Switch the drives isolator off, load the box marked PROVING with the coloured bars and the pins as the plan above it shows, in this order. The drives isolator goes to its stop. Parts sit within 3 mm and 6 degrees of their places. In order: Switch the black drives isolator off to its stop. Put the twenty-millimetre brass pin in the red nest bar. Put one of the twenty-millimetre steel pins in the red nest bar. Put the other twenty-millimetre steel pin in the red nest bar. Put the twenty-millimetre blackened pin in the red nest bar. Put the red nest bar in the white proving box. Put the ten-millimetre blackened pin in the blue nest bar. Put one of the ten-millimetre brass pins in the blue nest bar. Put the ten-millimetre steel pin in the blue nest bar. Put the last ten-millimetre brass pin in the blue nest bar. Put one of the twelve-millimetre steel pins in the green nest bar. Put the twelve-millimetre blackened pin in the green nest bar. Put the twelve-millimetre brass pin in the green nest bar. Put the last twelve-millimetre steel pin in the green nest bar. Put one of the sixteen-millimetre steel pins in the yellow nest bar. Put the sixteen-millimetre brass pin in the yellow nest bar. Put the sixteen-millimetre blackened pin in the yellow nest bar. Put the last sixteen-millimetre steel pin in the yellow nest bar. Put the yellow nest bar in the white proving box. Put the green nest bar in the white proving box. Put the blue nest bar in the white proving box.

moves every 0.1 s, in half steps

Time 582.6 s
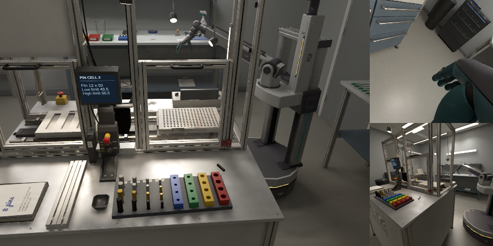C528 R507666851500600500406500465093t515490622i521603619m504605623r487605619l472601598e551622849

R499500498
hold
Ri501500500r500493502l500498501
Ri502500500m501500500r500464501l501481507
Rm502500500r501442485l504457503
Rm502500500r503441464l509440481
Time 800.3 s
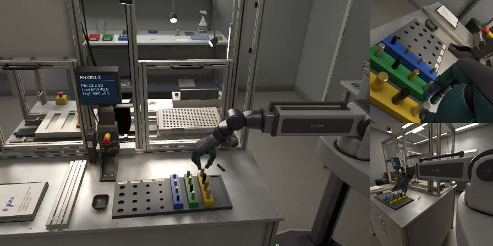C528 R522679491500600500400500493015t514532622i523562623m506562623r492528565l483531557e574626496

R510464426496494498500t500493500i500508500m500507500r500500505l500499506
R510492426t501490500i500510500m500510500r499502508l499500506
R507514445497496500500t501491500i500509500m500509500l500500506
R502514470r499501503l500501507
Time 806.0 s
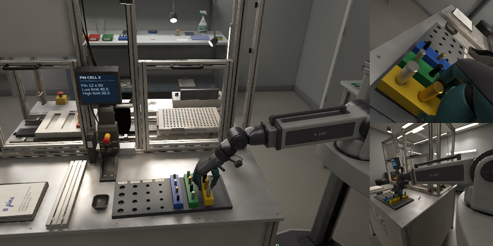C528 R524691475501600498401501489028t515526622i521570623m504570623r487570619l472564608e575636486

R499436498500512500500t502522492i500486497
R500426497500516500500t501522492
R502422496500516500500m500493498
R505422493500518500500
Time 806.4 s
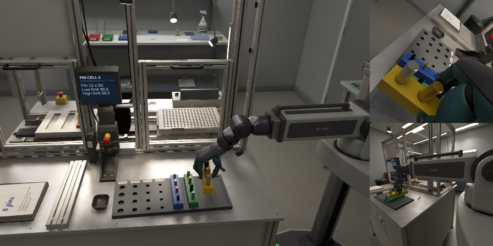C528 R525675475501600497400501499028t516526622i521570623m504570623r487570619l473565608e577624483

R507424492500520500500t501525491i499485497m501492497
R510426487500522500500
R513430482500524500500
R520440477502530499500
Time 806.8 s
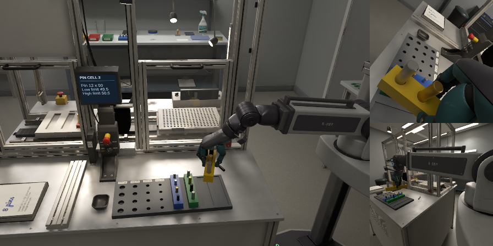C528 R527659472500600497401500516028t516526622i521570623m504570623r487570619l473565608e579612477

R525452470502534499500
R528468465500534500500
R531482465500536500500
R531494465500536500500
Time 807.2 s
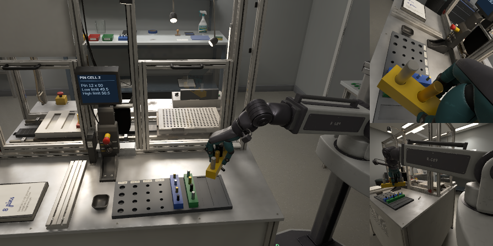C528 R533652465499600498409500541028t516526622i521570623m504570623r487570619l473565608e584606466

R531500465500536500500
R526506469500532497500
R520508474500526497500
R512506486502516499500
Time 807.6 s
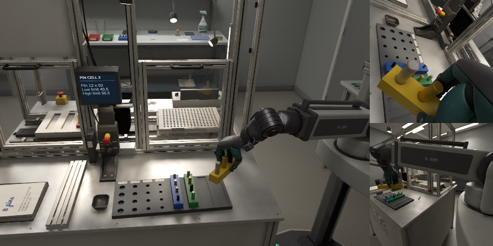C528 R539653458498600498422500562028t516526622i521570623m504570623r487570619l473565608e586607455

hold
R498498501499500498500
hold
hold
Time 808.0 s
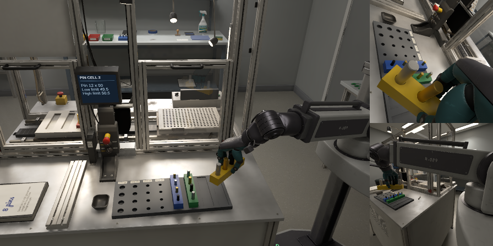C528 R540654458499600498423500564028t516526622i521570623m504570623r487570619l473565608e586608454

hold
B499499501
B497498502
B494496503
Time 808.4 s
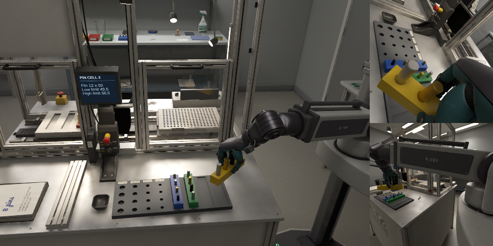C528 R540654458499600498423500564028t516526622i521570623m504570623r487570619l473565608e587608454

B492493505
B489491507
B487490508
B485488509
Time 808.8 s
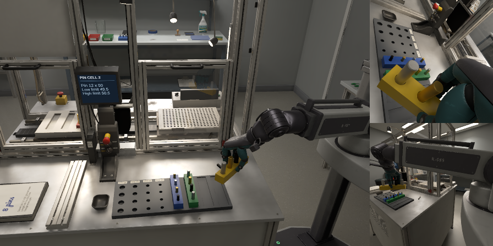C528 R545654460499600498421500562028t516526622i521570623m504570623r487570619l473565608e590608458

R500496500 B482486511
B480484512
B478482514
B476480515
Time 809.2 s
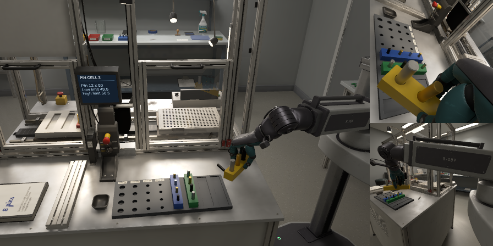C528 R551654464499600498419500559028t516526622i521570623m504570623r487570619l473565608e598608463

B473479516
B471477518
Rt500524491m500492497r501498500 B469475519
B467473520
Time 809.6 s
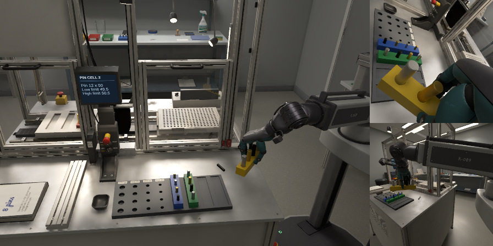C528 R563654472499600498416500554028t515526622i521570623m504570623r488570619l473565608e608608473

B466472522
B464471523
B462469524
B460467525
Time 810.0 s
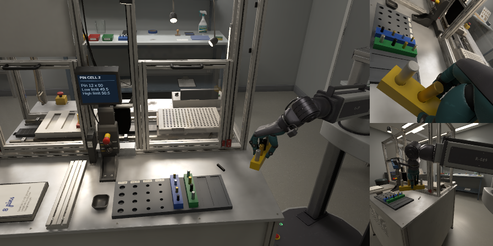C528 R576654481499600498412500548028t515526622i521570623m504570623r488570620l473565608e620608485

B458466526
B457465527
B456463528
Rt501525490i500484496m500491497r500497499 B454462528
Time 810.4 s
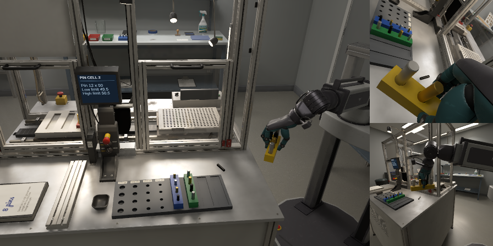C528 R590654493499600498409500541028t515526622i521570623m504570623r488570620l473565608e634608501

B452461529
B451460530
Rt502527490i499484496 B451459531
Rt502528489i499483496m500490497 B450458532
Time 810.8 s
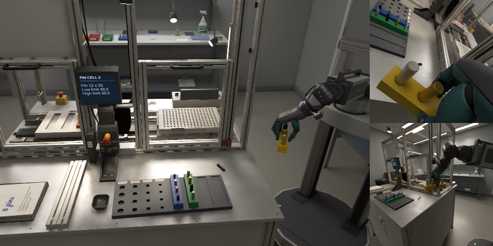C528 R603654507500600498406500533028t515526622i521569623m504570623r488570619l473565608e647608520

Rt502529488i499482496 B448457533
B447457533
B447456533
B447455533
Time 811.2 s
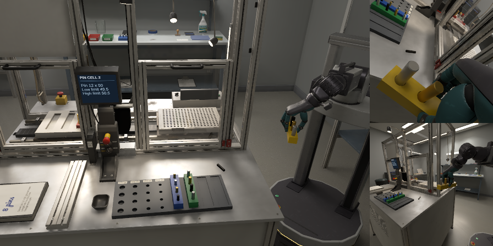C528 R619654527500600498403500522028t515526622i521569623m504570623r488570619l473565608e660608542

Rt502527490i499483496 B446455534
B445455535
Rt502526490i500484496m501491497r500498500 B445454535
Rt502525491 B445454534
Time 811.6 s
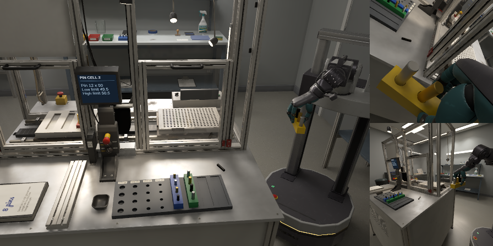C528 R632654547500600498401500512028t515526622i521569623m504570623r488570619l473565608e671608566

B444454535
B444454535
Rt502527490r500496499 B445454535
B445454535
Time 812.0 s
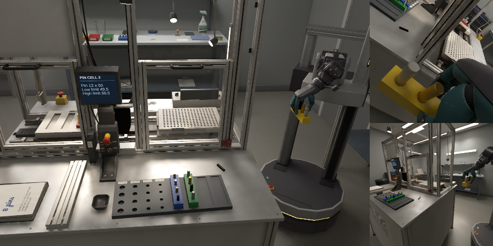C528 R642654569500600498400500501028t515526622i522569623m504570623r488570619l473565608e679608592

B445454534
B445454534
B446455534
B446455534
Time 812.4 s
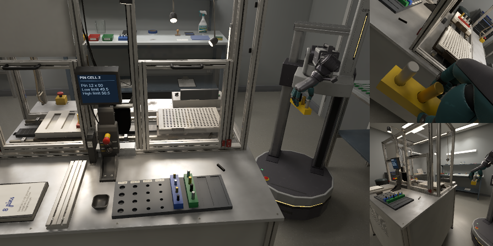C528 R650654591500600498400500491028t515526622i522569623m504570623r487570619l473565608e685608618

B447456533
B448457533
Rt503527489r500497500 B449457532
B449458532
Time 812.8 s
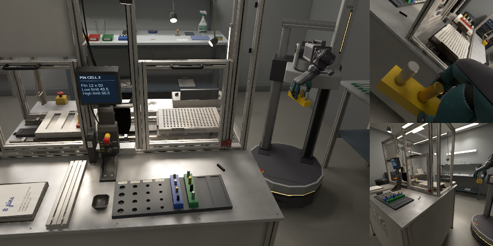C528 R656654613501600498402500481028t515526622i522569623m504570623r487570620l473565608e688608644

B450459531
Rt503528489i499483496r500496499 B452460530
B453461529
B454462529
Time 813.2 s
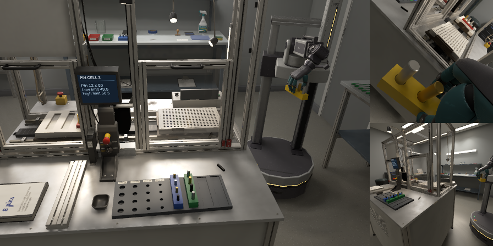C528 R659654634501600498404500472028t516526622i522569623m504570623r487569620l473565608e688608667

B456464528
B457465527
B459466526
B460467525
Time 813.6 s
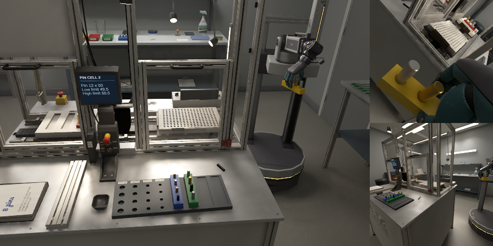C528 R660654652501600498406500465028t516526622i522569623m504570623r487569620l473565608e686608688

B462469523
B464471522
B466472522
B467473521
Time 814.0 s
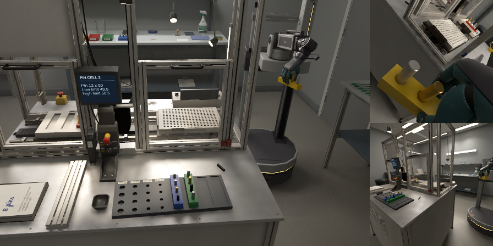C528 R660654667501600498409500458028t516526622i522569623m504570623r487569620l473565608e684608706

B469475519
B472477517
B474479516
B476481515
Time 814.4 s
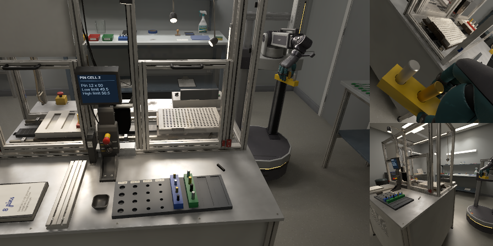C528 R659654679501600498411500454028t516526622i522569623m504570623r487569620l473565608e680608719

B478482514
B480484512
B482486511
B485488510
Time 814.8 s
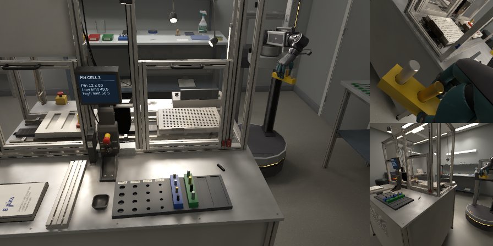C528 R658654688501600498413500450028t516526622i522569623m504570623r487569620l473565608e678608729

B487490508
Rt501528489r501497499 B489492506
B492493505
B495495504
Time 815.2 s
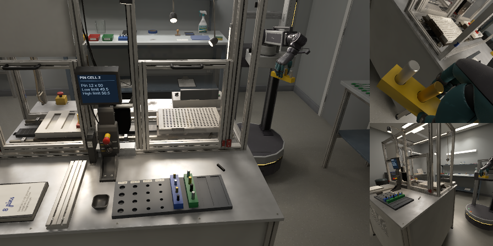C528 R658654692501600498414500449028t516526622i522569623m504570623r488570619l473565608e676608734

B497498502
hold
hold
hold
hold
